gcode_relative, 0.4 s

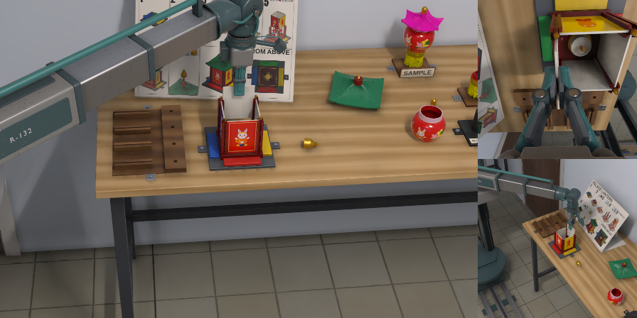R 670 463 151, 0 0 -100, 1 -100 0, 1. Base. Camera 458 -1062 1284, 11 74 -66, 99 -11 3

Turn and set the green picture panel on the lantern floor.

G91 G1 X-0.6 Y-0.1 Z-24.8 A0.0 B0.0 C0.0 S0.0
